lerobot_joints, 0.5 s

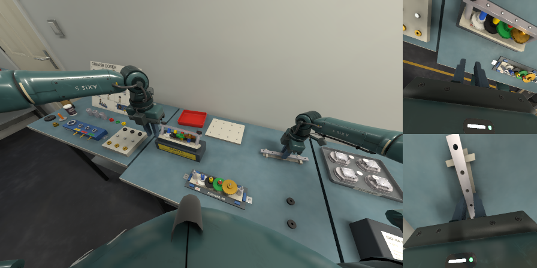R joints 69 63 -89 80 -97 71 -53, 473 -429 23, 0 0 -100, -95 32 0, 17. L joints 102 34 -106 92 -81 81 -142, 497 154 182, 0 0 -100, -30 -95 0, 21. Torso joints 432. Base. Camera 111 -6 543, 71 -5 -70, -7 -100 0
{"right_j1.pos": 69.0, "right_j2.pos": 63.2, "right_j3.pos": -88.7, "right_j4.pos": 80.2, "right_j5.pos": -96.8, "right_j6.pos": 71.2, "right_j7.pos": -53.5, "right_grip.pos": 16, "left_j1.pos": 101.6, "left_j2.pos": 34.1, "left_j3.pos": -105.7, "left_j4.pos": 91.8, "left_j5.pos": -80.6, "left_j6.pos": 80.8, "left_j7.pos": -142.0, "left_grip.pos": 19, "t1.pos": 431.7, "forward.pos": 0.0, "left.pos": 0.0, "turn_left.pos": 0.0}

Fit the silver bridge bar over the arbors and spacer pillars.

{"right_j1.pos": 71.2, "right_j2.pos": 64.9, "right_j3.pos": -88.0, "right_j4.pos": 85.7, "right_j5.pos": -97.2, "right_j6.pos": 74.4, "right_j7.pos": -66.8, "right_grip.pos": 0, "left_j1.pos": 101.6, "left_j2.pos": 34.1, "left_j3.pos": -105.7, "left_j4.pos": 91.9, "left_j5.pos": -80.6, "left_j6.pos": 80.8, "left_j7.pos": -142.0, "left_grip.pos": 19, "t1.pos": 431.8, "forward.pos": 0.0, "left.pos": 0.2, "turn_left.pos": 0.0}
